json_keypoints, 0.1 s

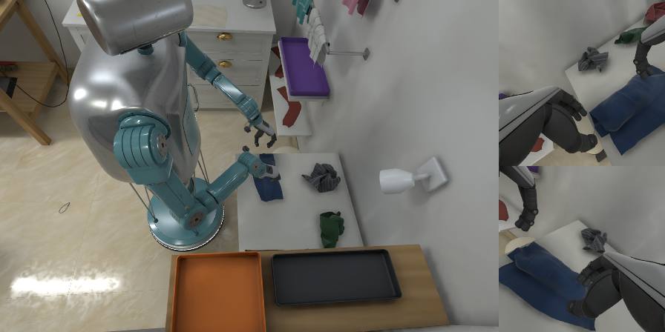R 423 -69 69, -7 11 -99, 100 2 -7, 40, tips 15 19 125, 21 75 126, 4 75 125. L 428 105 80, -9 -20 -98, -100 0 10, 39, tips 15 -20 124, 21 -73 125, 4 -74 125. Base. Camera 239 -595 1079, 10 50 -86, 99 -7 8
{"right": {"points": [431.6, -82.4, 188.0, 392.9, -70.0, 71.2, 453.0, -68.8, 66.9], "thumb": [15.2, 19.4, 124.6], "index": [21.1, 74.7, 125.8], "middle": [4.1, 74.5, 125.3]}, "left": {"points": [439.2, 128.1, 197.5, 398.5, 104.7, 83.2, 457.2, 104.6, 77.5], "thumb": [15.2, -19.6, 124.2], "index": [20.8, -73.3, 125.3], "middle": [3.9, -74.0, 125.3]}, "base": [0.0, 0.0, 0.000]}

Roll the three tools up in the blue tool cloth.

{"right": {"points": [421.2, -98.8, 182.5, 375.9, -79.7, 69.0, 435.6, -79.2, 61.2], "thumb": [15.4, 19.2, 124.6], "index": [21.0, 74.8, 125.8], "middle": [4.1, 74.6, 125.2]}, "left": {"points": [421.0, 104.8, 187.4, 373.9, 79.9, 75.7, 433.8, 79.6, 66.9], "thumb": [15.3, -18.7, 124.0], "index": [20.7, -74.4, 125.3], "middle": [3.9, -75.0, 125.3]}, "base": [0.1, 0.1, 0.000]}
